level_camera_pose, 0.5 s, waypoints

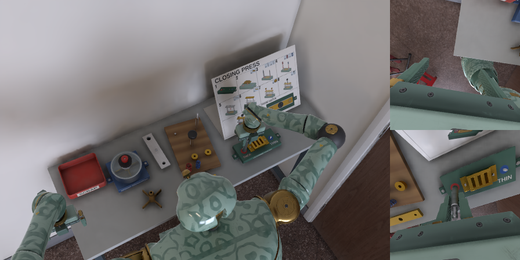R 263 1463 862, -1 100 1, 94 0 35, 17. L -381 1328 436, 0 100 0, 91 0 42, 110. Base. Camera 1559, 3 85 53, 100 -3 0
R566866465499600501594500535017 L405832359500600500591500542110 B500500500

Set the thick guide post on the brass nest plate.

R566866465500600501598500482000
